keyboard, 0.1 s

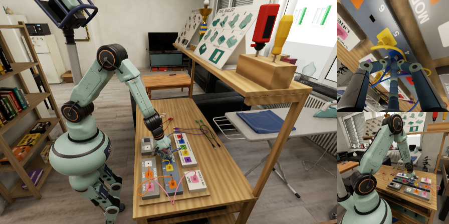R 4 679 662, 33 94 -2, -55 21 81, 4, tips 0 -13 146, 2 1 140, -11 10 146. Base. Camera 1580, 0 50 87, 100 0 0

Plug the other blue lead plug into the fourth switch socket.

> a2 j1 x3 thumb 0 2 -1 index -2 -1 -1 middle 2 -2 -2
